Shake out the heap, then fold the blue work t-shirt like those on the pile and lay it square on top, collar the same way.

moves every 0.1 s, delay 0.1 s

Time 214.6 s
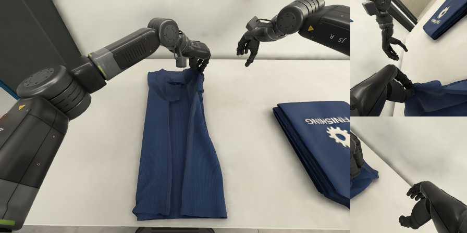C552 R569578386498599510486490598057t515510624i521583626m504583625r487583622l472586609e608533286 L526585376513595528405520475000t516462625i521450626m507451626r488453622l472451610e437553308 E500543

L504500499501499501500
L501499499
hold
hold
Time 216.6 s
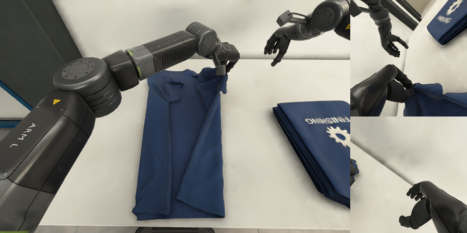C552 R595575382500600510506490599057t515510624i521583626m504583625r487583622l472586609e616533277 L551586375513592536407524473000t516462625i521449626m507451626r488453622l472451610e457549308 E500543

R513497496500504500500e503500496 L516507497
R508498497 L510504497
R504498498500501499500 L504501498501500499500
hold
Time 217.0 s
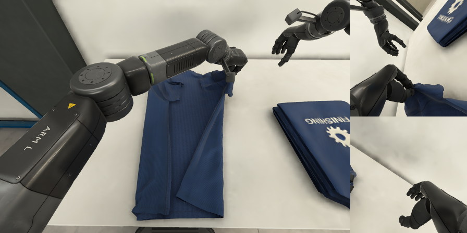C552 R600574381501600510510490599057t515510624i521583626m504583625r487583622l472586609e617532275 L557589375514591538407526472000t516462625i521449626m507451626r488453622l472451610e463551306 E500543

R499498499
hold
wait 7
L497497499
L494496499499501500500
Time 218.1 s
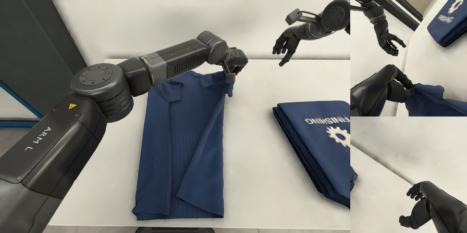C552 R600574381501600510511490599057t515510624i521583626m504583625r487583622l472586609e617532275 L558589375515591538408527473000t516462625i521449626m507451626r488453622l472451610e463552306 E500543

L489494499498501499500
L484493500498501499500
L478491500498502498500
L475491500497503498500
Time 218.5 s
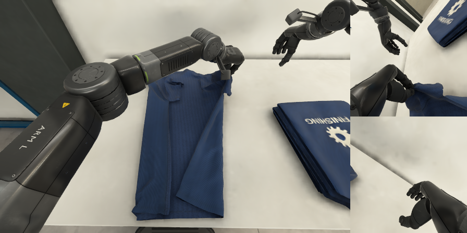C552 R600574381501600510511490599057t515510624i521583626m504583625r487583622l472586609e617532275 L554588375516592536407527473000t516462625i521449626m507451626r488453622l472451610e460552307 E500543

L473491500497503497500
L472493500497504497500
L471494500497504497500
L470497500497505496500
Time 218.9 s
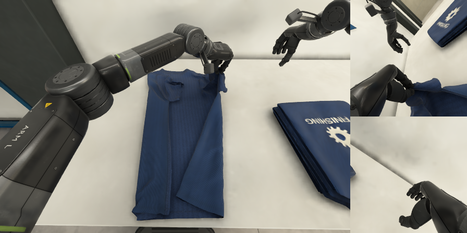C552 R600574381501600510511490599057t515510624i521583626m504583625r487583622l472586609e617532275 L544585375521592532407529477000t516462625i521449626m507451626r488453622l472451610e450553308 E500543

L471499500497505495500
L470503500498505494500e476514499
L471504499498505494500
L470507500498505493500
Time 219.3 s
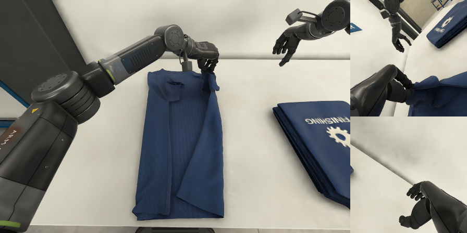C552 R601574381501600510511490599057t515510624i521583626m504583625r487583622l472586609e617532275 L533585376529592527408535482000t516462625i521449626m507451626r488453622l472451610e440558308 E500543

L472509499498506493500
L473512500498506493500
L474513499499506492500
L475515499499506492500
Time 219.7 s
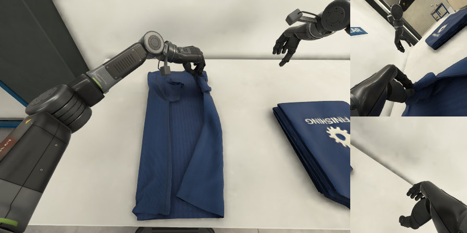C552 R601574381501600510511490599057t515510624i521583626m504583625r487583622l472586609e618532275 L523589376540589522411543488000t516462625i521449626m507451626r488453622l472451610e432566307 E500543

L476517499499505492500
L478518499499506492500
L479520499500506492500
L481519499501506492500
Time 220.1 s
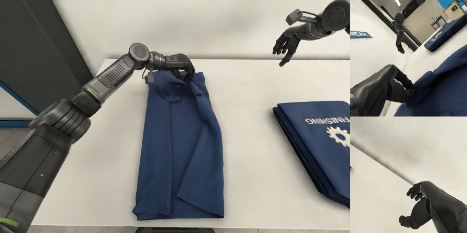C552 R601574381501600510511490599057t515510624i521583626m504583625r487583622l472586609e618532275 L515596376551584518415552494000t516462625i521449626m507451626r488453622l472451610e428575304 E500543

L485518499501505493500
L488515499501504494500
L492511499501503496500
L494506499
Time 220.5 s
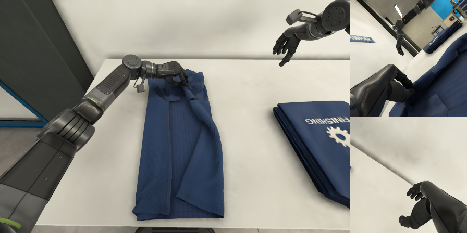C552 R601574381501600510511490599057t515510624i521583626m504583625r487583622l472586609e618532275 L509603376559579515420560500000t516462625i521449626m507451626r488453622l472451610e429582302 E500543

L497503498500501499500
hold
L499499499
hold
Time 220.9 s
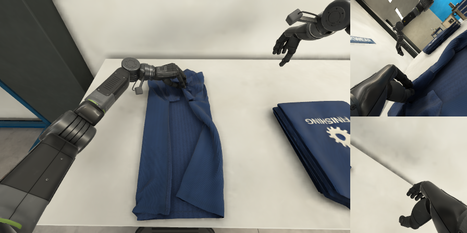C552 R601574381501600510511490599057t515510624i521583626m504583625r487583622l472586609e618532275 L509605375561578515421561501000t516462625i521449626m507451626r488453622l472451610e430583301 E500543

hold
R495498494500499500500t500502500i500499500m500499500r500499500l500498500
R490499488500498500500t500505500i500495500m500495500r500495500l500495500
R482499479499496500500t500505500
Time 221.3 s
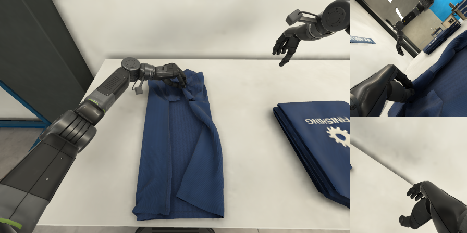C552 R600574379501600509510491599056t515511624i521582626m504582625r487583622l472584609e618532275 L509605376561578515421561501000t516462625i521449626m507451626r488453622l472451610e430583301 E500543

R475500472499494500500i500499500m500499500
R468500464498493500500t501510499i500496499m500498500l500499500
R464500459498492500500t500501500i500498500m500499500
R461500456497491500500t500505500i500496500m500497500
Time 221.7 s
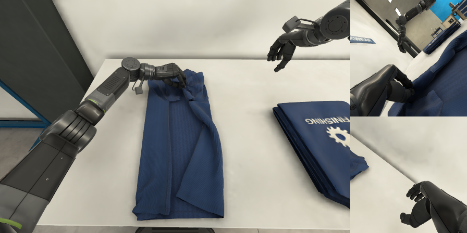C552 R590574369501600508502492600043t515519624i521577625m504578625r487578622l472581609e622533269 L509605376561578515421561501000t516462625i521449626m507451626r488453622l472451610e430583301 E500543

R461501455497490500500t500496500i500501500m499500500
R461501455497490500500t500497500m500501500e507498486
R461501456497491500500 Le499497501
R461501456497491500500
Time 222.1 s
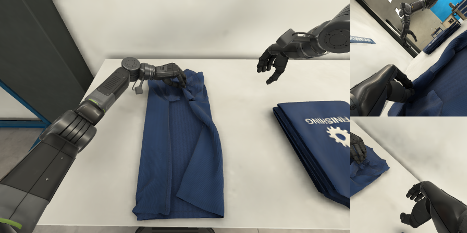C552 R575575352500600505490495599046t515517624i521577625m504578625r487578622l472580609e626533263 L509604376561578515421561501000t516462625i521449626m507451626r488453622l472451610e430582301 E500543

R461501456497491500500
R462502457497490500500
R462502458497489500500
R463504462497488499500
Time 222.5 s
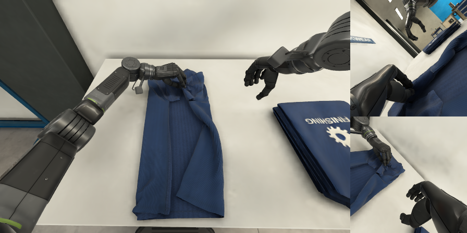C552 R560576335500600502477498597046t515516624i521577625m504578625r487578622l472580609e627532260 L509604376561578515421561501000t516462625i521449626m507451626r488453622l472451610e429582302 E500543

R465506465497487498500
R467509470497485496500
R468511473497483495500e492492513
R469514476497481495500e489492516
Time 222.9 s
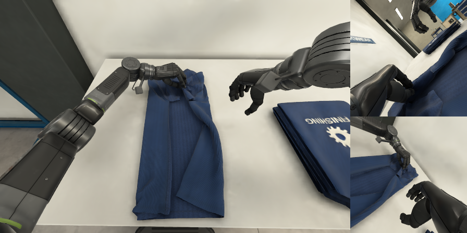C552 R547579322504600499460502591046t515516624i521577625m504578625r487578622l472580609e626531262 L509604376561578515421561501000t516462625i521449626m507451626r488453622l472451610e430582302 E500543

R470514477497481495500e488492517
R470514477497481495500
R470513476498481495500
R469513477498481495500
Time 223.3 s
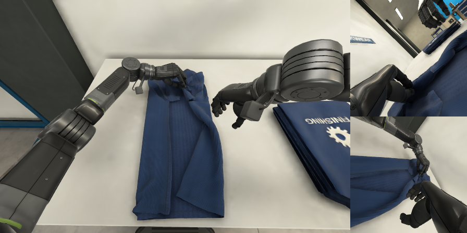C552 R538584314511599497441509580046t515516624i521577625m504578625r487578622l472580609e621528269 L509605376561578515421561501000t516462625i521449626m507451626r488453622l472451610e430582302 E500543

R470513477498481495500
R470514476497481495500
R471513477497481495500
R473512478498483496500e474493522
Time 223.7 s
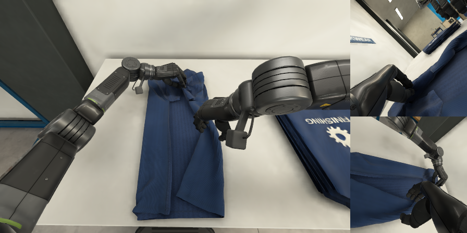C552 R525591305519598498421517559046t515516624i521577625m504578625r487578622l472580609e613526278 L509604376561578515421561501000t516462625i521449626m507451626r488453622l472451610e430582302 E500543

R477510482499486496500e476496520
R483508486499489497500e481497515
R488505491499493498500
R494502495
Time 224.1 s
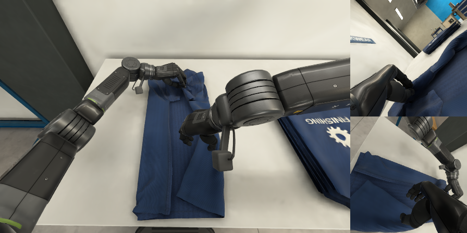C552 R517595299525597500413522543046t515516624i521577625m504578625r487578622l472580609e604524286 L509605376561578515421561501000t516462625i521449626m507451626r488453622l472451610e430582302 E500543

R498500497500499500500
hold
hold
hold
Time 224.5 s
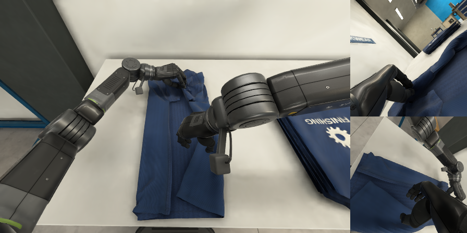C552 R516595298525597500412522542046t515516624i521577625m504578625r487578622l472580609e602524288 L509605376561578515421561501000t516462625i521449626m507451626r488453622l472451610e430582302 E500543

hold
hold
R500500500
hold
hold
R500499499
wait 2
R500502498500500502500t500501500r500497500l500497500
R500505497500500505500t500506500i500497500m500499500
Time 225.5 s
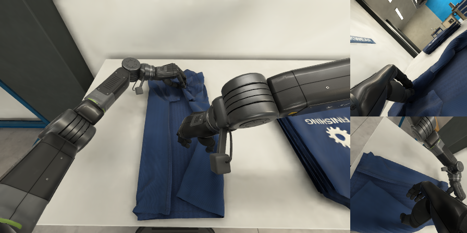C552 R516595298525597500412522542046t515516624i521577625m504578625r487578622l472580609e602524288 L509605376561578515421561501000t516462625i521449626m507451626r488453622l472451610e430582302 E500543

R501511495499499508500t500502500i500498500m500498500
R501516494500499511500t500503500m500499500
R501523493500499512500t500508499i500496500m500497500
R500526492500500512500t500499500i501500500m500499500
